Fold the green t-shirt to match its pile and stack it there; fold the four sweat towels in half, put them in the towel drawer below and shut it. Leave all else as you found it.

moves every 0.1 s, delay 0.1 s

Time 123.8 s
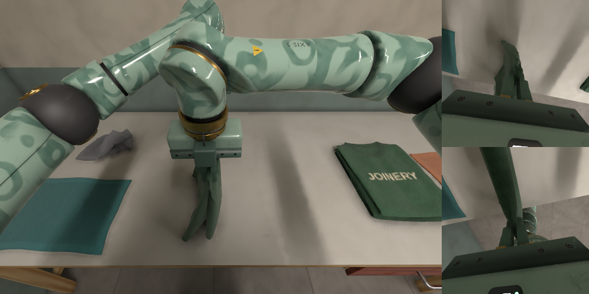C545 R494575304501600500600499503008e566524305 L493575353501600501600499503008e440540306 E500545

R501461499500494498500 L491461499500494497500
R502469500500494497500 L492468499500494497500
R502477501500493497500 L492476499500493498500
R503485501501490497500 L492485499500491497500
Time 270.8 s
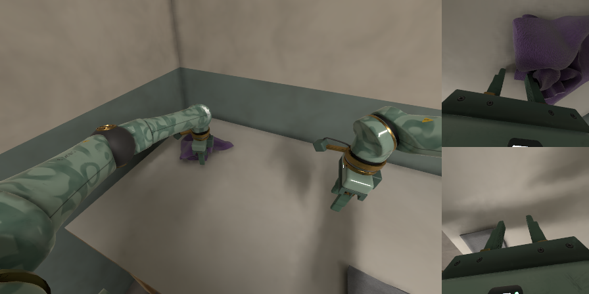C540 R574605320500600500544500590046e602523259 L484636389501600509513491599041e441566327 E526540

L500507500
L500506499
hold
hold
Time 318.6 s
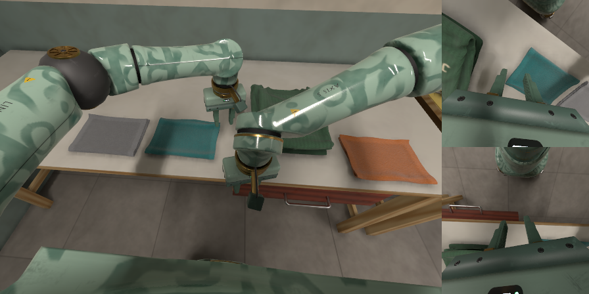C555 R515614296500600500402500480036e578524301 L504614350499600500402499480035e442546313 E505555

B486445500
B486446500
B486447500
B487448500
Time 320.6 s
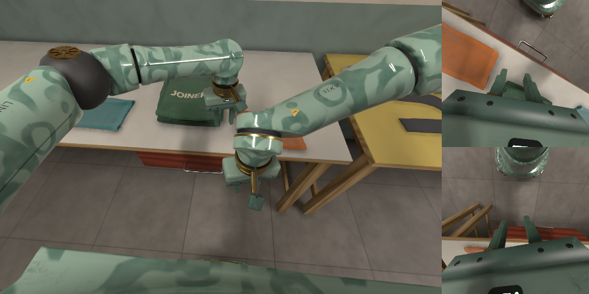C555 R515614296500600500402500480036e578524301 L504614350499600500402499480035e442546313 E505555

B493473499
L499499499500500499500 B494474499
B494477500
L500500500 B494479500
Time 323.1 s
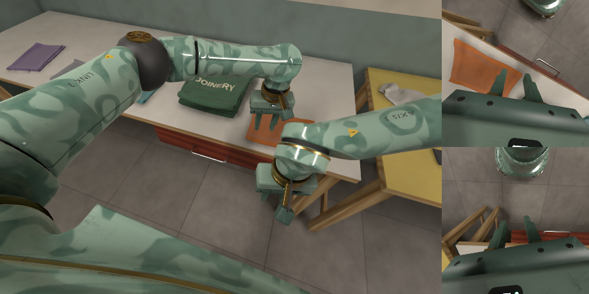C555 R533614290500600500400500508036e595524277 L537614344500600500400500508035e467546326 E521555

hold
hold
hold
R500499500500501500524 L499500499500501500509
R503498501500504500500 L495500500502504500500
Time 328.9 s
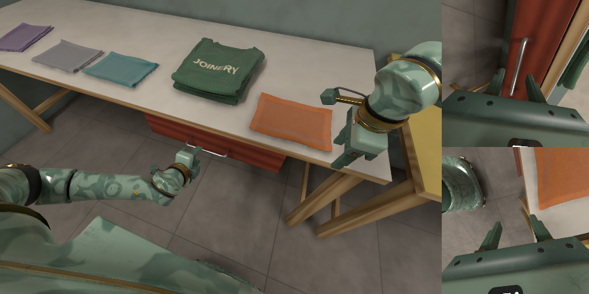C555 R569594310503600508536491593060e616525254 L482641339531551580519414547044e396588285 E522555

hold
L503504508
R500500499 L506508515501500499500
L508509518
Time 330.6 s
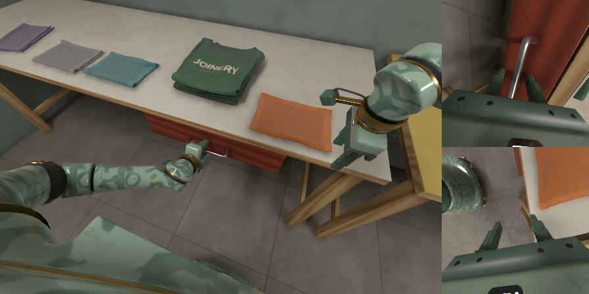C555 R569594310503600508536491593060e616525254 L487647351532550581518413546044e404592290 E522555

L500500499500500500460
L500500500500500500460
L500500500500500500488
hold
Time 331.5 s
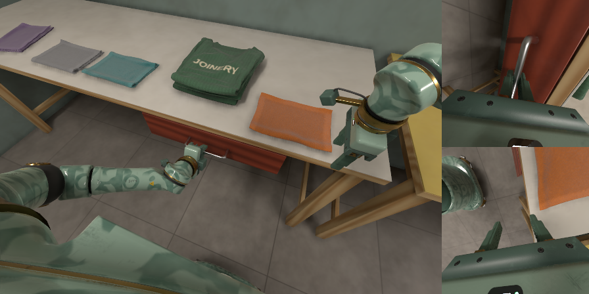C555 R569595310503600508536492593060e616525253 L486647349532549581517413546012e403592288 E522555

L490500472e488496491
L490500472
L490501472
L490501472
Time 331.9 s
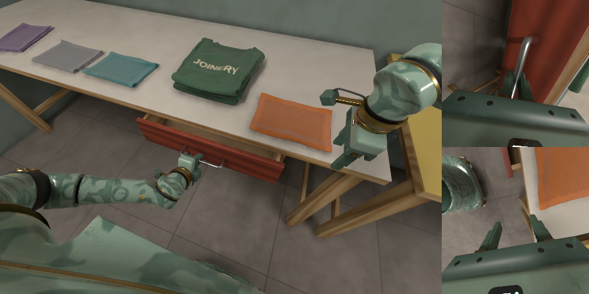C555 R569595310503600508536491593060e616525253 L482647340532549581517413546012e399591284 E522555

L489501472
L489501471
L490501471
L490501472
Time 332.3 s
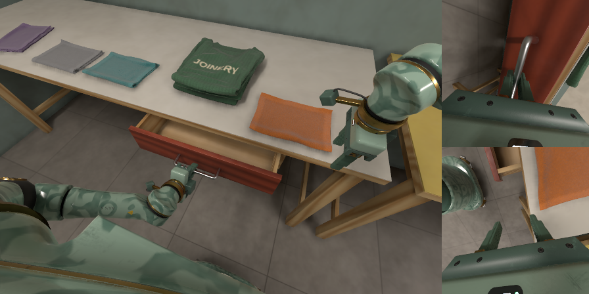C555 R569595310503600508536491593060e616525254 L478647330532549581516413546012e394590279 E522555

L490501472
L490501471e491495492
L489501471e491495492
L490501471
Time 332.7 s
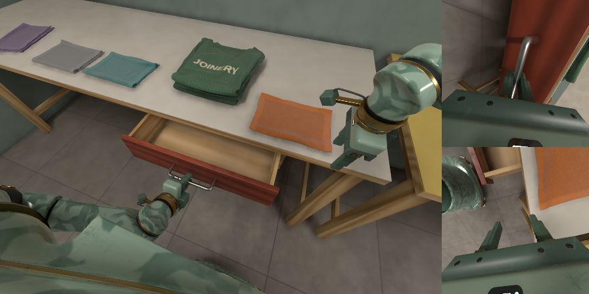C555 R569595310503600508536491593060e616525254 L474647318532549581516413546012e391589274 E522555

L490501471
L490502471
L490502471499502502500
L490502472
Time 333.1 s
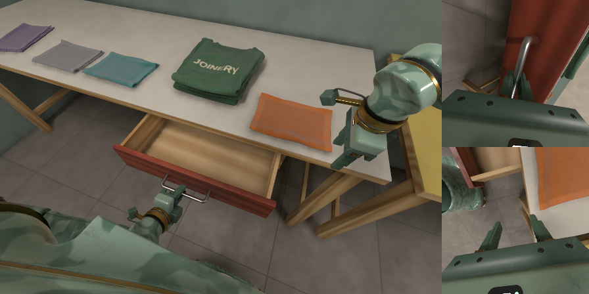C555 R569595310503600508536491593060e616525254 L470647308532549581516413546012e387588270 E522555

L492502476
L494502482
L496502488
hold
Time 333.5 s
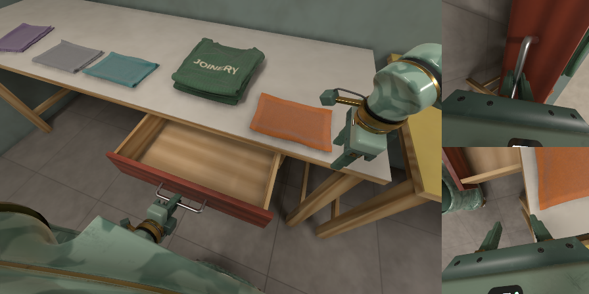C555 R569595310503600508536491593060e616525254 L467647301532549581516413546012e385587266 E522555

hold
hold
L497502489
L495502484
L494502481
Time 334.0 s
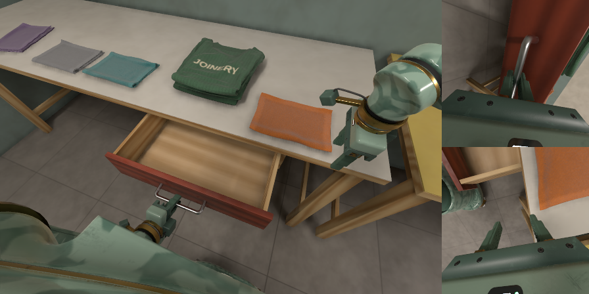C555 R569595310503600508536491593060e616525254 L467647301532549581516413546012e385586265 E522555

L494502482
L494502482
L494502483
L496502487
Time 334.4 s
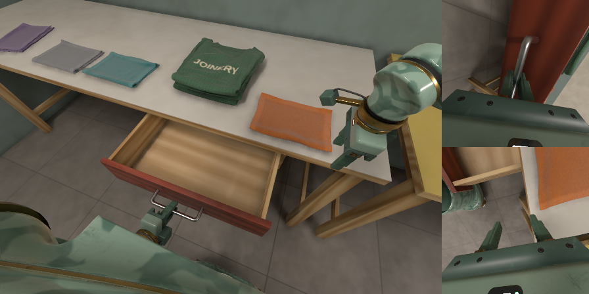C555 R569595310503600508536491593060e616525254 L465647295532549581516413546012e384586263 E522555

hold
hold
L496502487e499500499
L493502480e498499496
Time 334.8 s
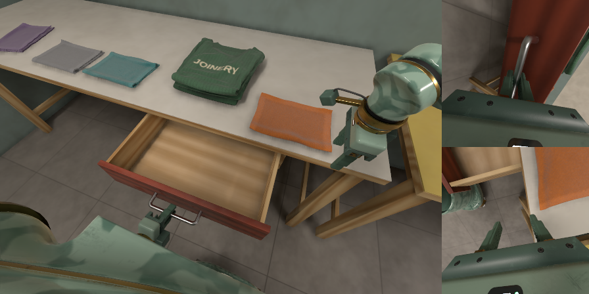C555 R569595310503600508536491593060e616525254 L464647293532549581516413546012e383586262 E522555

L492502478
L493502479
L495502485
hold
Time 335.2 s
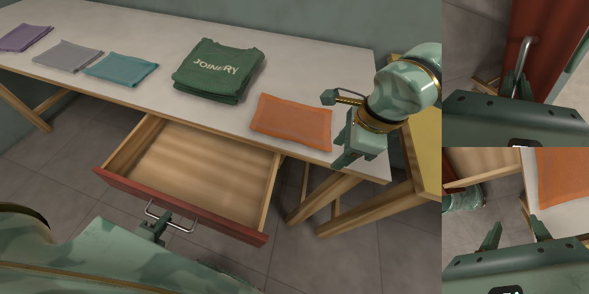C555 R569594310503600508536491593060e616525254 L461647287532549581516413546012e382585260 E522555

hold
L497502489
L494502483
L493502479
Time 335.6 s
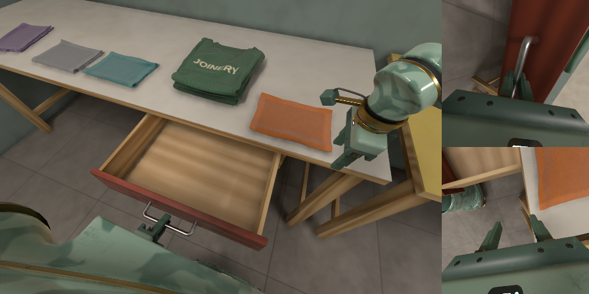C555 R569594310503600508536491593060e616525254 L461647285532549581516413546012e382584259 E522555

L493502480
L495502486
hold
hold
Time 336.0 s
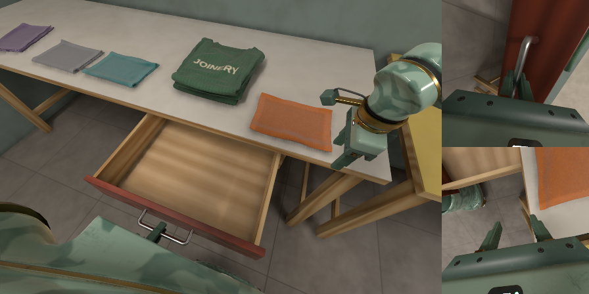C555 R569594310503600508536491593060e616525254 L459647280532549581516413546012e381584256 E522555

L500502498500501502532
L501502500
L501500502
L501500502
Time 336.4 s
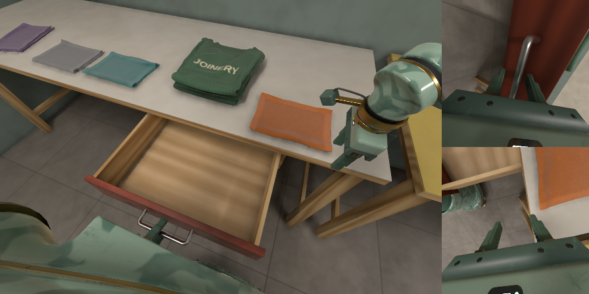C555 R569594310503600508536491593060e616525254 L459648280532549581517413546044e381584256 E522555

hold
hold
hold
hold
L496494490
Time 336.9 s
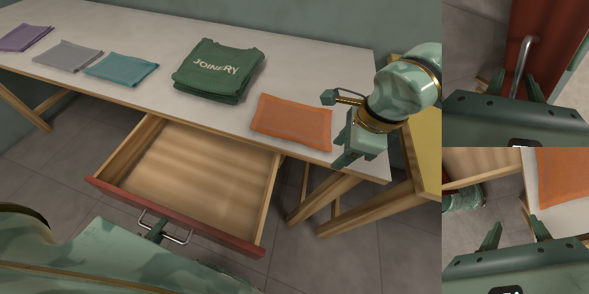C555 R569594310503600508536491593060e616525254 L459648280532549581518413546044e381584257 E522555

L493489481
L491487477
L492488480
L495493488
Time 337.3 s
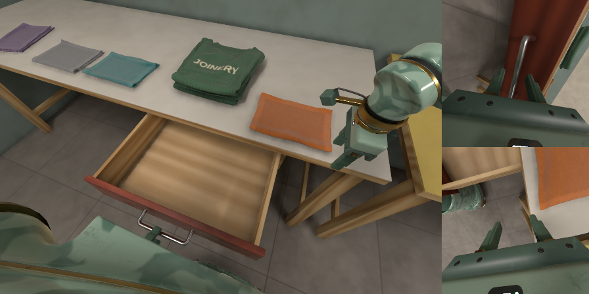C555 R569594310503600508536491593060e616525254 L456643273532550581518413546044e379582254 E522555

hold
hold
hold
R500497499 L500497499
R500489499e499491497 L501491499e496487487
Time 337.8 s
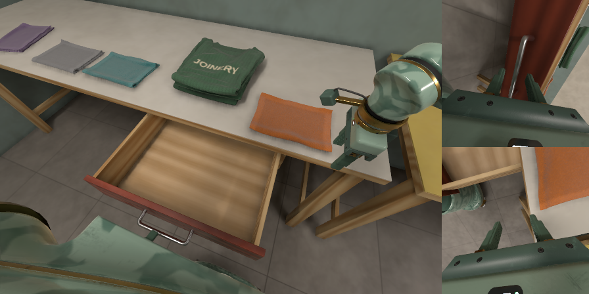C555 R569594310503600508536491593060e616525254 L455642271531549581518413546044e379581252 E522555

R500480499501500500500e497483495 L501482500500501499500e494476476
R499474499e496478495 L500476499e493471473
R499476499e496479496 L500475499e494473475
R500479501e496481497 L500479500e497477478
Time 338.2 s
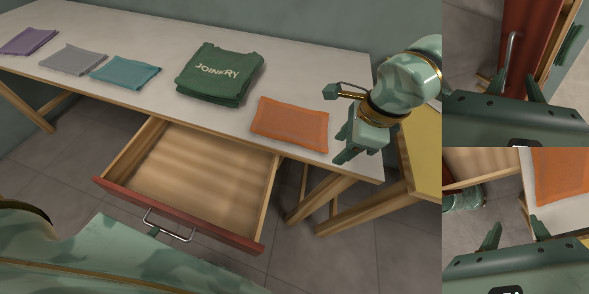C555 R570592313503600509536490593060e617526255 L456641274532549581518413546044e378579248 E522555

R501483500e496483497 L501482499e499479480
R500485500e495484498 L501484499e500479477
R500491500e496489499 L500490499e502483475
R500498500499500500500 Le502491482
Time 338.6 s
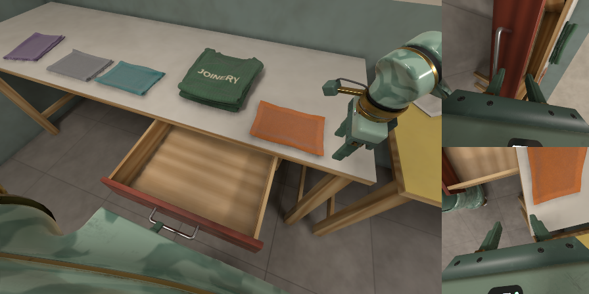C555 R572594316503600509536491593060e616526257 L458642277532549581518413546044e378578241 E522555

L500500500499500500500
hold
L500499499500500500500
hold
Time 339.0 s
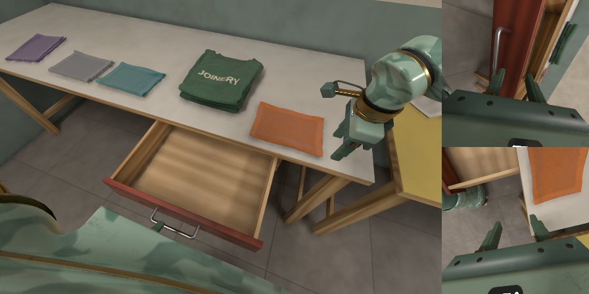C555 R572595316503600508536492593060e615526257 L458643277532550581518413546044e378577237 E522555

R501500500501500500486 L501493501500500500503
R502503503 L502483505
R502505505 L504476509
R503506506500501500500 L507473515500500501500
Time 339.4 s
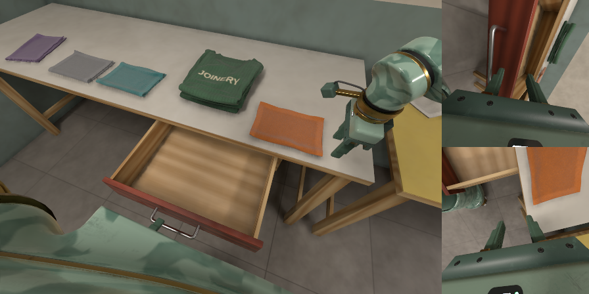C555 R572596317503600509536491593046e616527257 L458640278532550581518413547047e378576237 E522555

R503506506 L509479521498500501500
R503506505 L511488527496499502500
R503505505 L513495533495499502500
R503505505 L515497537495500502500
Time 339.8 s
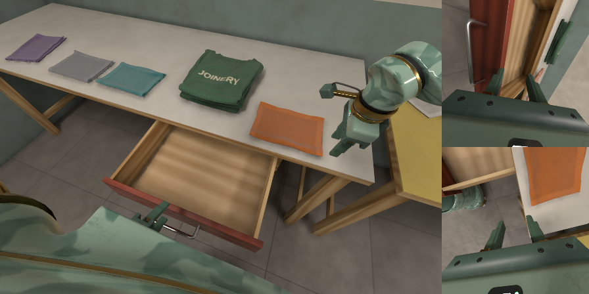C555 R574598319503600508537491592046e615529259 L462631287530553579519415550047e377576241 E522555

R502505505 L517498540495500502500e513523523
R502505505 L518498541495500502500
R502506506 L519498540494500502500
R502506505 L520497537492500503500
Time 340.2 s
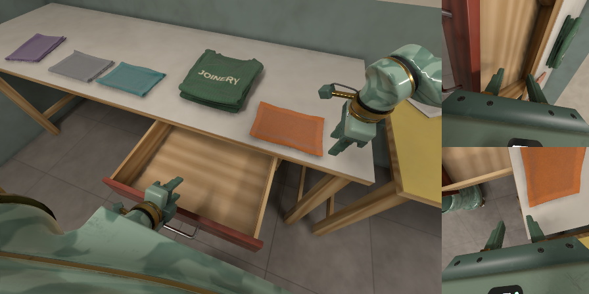C555 R575601322503600508537491592046e614530260 L470630306529561574522421557047e383585250 E522555

R503506505 L520495534491499504500
R503506506 L522493532489499504500
R502507506 L524491530488500504500
R502507506 L525490528487500505500
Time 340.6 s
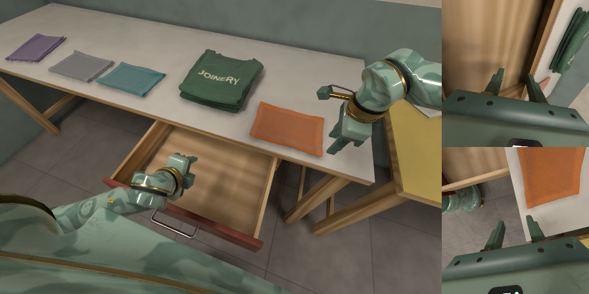C555 R576604325503600508537491592046e613532261 L479628322524573564526431568047e396598261 E522555

R503507506 L526488527487500505500
R503507506 L527488526488500504500
R503508506 L527490525488500504500
R502508506 L527491524488500505500
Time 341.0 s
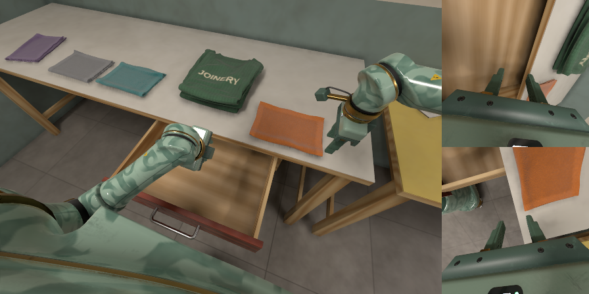C555 R577607327503600508537491593046e611534263 L489624332520584551530445578047e419607274 E522555

R503509506 L527493524488500505500
R503509506 L528496523489499504500
R503510507 L529499521490499504500
R503510507 L530500519491500504500
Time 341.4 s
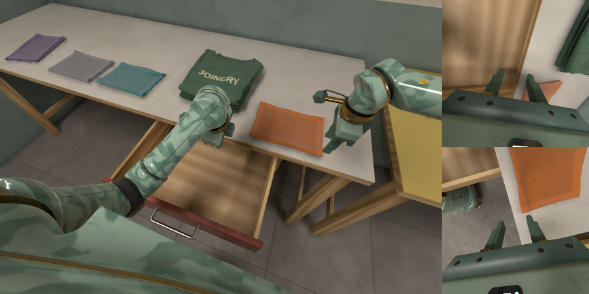C555 R578611330503600508537491593046e610537264 L502621343514593535534463586047e443606287 E522555

R503510507 L532500518491500503500
R503511508 L535500516491499503500
R503512508 L537500514492499503500
R504512508 L538500512492499503500
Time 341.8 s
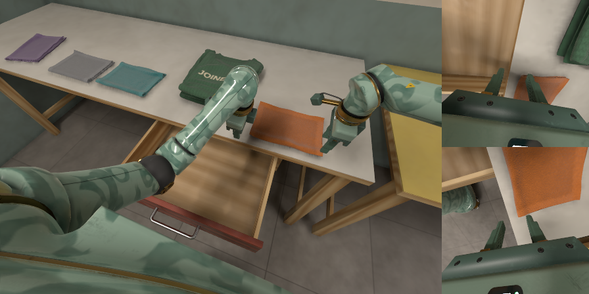C555 R580616334503600508537491593046e607540266 L517621351508598520536478591047e462598297 E522555

R503511507 L533500510493499503500
R502508506 L525500507495499502500
R501505503 L515500504497499501500
hold
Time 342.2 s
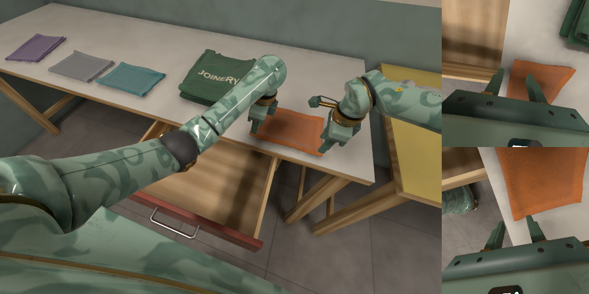C555 R581621337503600508537491593046e604544268 L532621355503600508536491593047e476584305 E522555

hold
hold
hold
hold
L500500501
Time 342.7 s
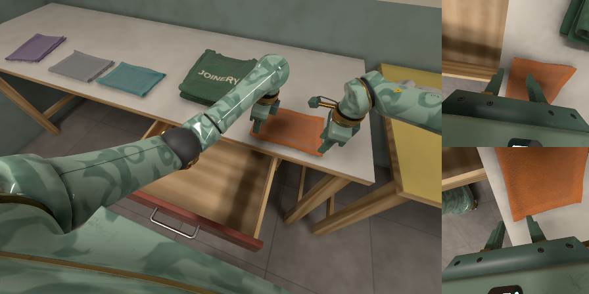C555 R581622337503600508537491593046e604544268 L533621356503600508536491593047e477583305 E522555

hold
L499500500
hold
hold
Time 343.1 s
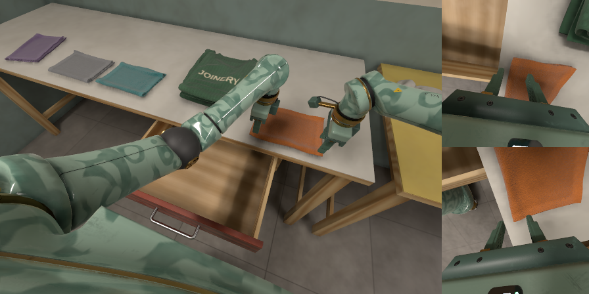C555 R581622337503600508537491593046e604544268 L533622356503600508536491593047e477583306 E522555

R500503501 L501503501
R500508503 L502508503
R499512505 L502512505
R499515505 L502515505
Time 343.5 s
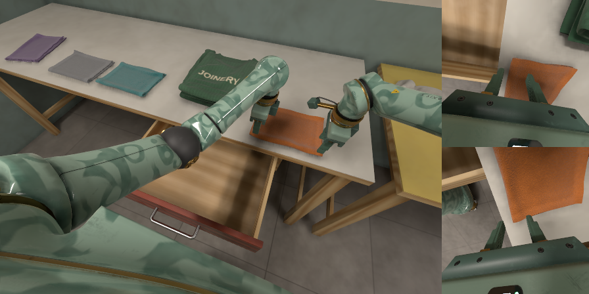C555 R581623338503600508537491592046e603545269 L533623357503600508536491593047e477582306 E522555

R500516504 L502516504
R500517503 L502516502
R500517502 L502517501
R499516502 L501516501
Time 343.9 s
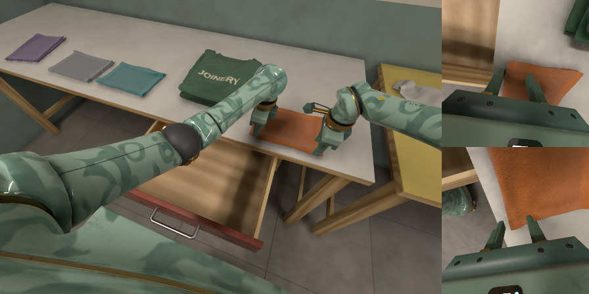C555 R581631340503600508537491593046e600550271 L534631358503600508536492593047e478581307 E522555

R499513501 L500513500
R499509500 L500509500
L500504499501500500497
L500502499
